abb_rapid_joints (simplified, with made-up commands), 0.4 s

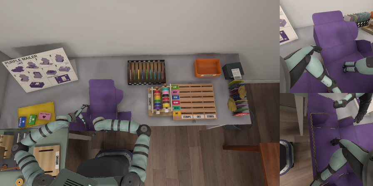R joints 74 31 -73 101 91 -97 77, 411 -3 833, -34 -27 -90, 72 54 -44, 81, tips 13 -31 89, 18 110 89, 4 111 91. L joints 54 60 -55 112 77 -56 93, 491 104 883, -20 -61 -77, -97 2 24, 81, tips 13 31 89, 18 -110 89, 4 -110 91. Torso joints 229. Base. Camera 276 -281 2206, 27 0 -96, -2 -100 -1
T_ROB_R: MoveAbsJ [73.8,30.6,-72.6,101.2,91.5,-96.7,76.7], v10, fine, tool0;
T_ROB_R: g_MoveTo 80.6;
T_ROB_R: Set_thumb [12.9,-31.1,89.0];
T_ROB_R: Set_index [18.0,109.9,89.5];
T_ROB_R: Set_middle [3.5,111.0,90.9];
T_ROB_L: MoveAbsJ [53.6,59.6,-54.5,111.5,77.0,-56.0,93.1], v10, fine, tool0;
T_ROB_L: g_MoveTo 80.6;
T_ROB_L: Set_thumb [13.2,30.9,89.0];
T_ROB_L: Set_index [17.8,-110.0,89.4];
T_ROB_L: Set_middle [3.5,-110.1,91.2];
Set_torso [229.4];
Set_base [0.0,0.0,0.0];

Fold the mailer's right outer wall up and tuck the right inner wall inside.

T_ROB_R: MoveAbsJ [73.2,30.3,-72.9,100.2,92.1,-96.5,75.1], v10, fine, tool0;
T_ROB_R: Set_thumb [10.5,-30.2,89.8];
T_ROB_R: Set_index [18.0,110.6,89.6];
T_ROB_R: Set_middle [6.5,110.0,91.9];
T_ROB_L: MoveAbsJ [52.6,60.0,-54.4,111.3,77.1,-54.9,92.4], v20, fine, tool0;
T_ROB_L: Set_thumb [13.1,30.3,89.5];
T_ROB_L: Set_index [17.7,-110.4,89.5];
T_ROB_L: Set_middle [2.9,-110.4,90.8];
Set_base [-0.1,0.0,0.0];
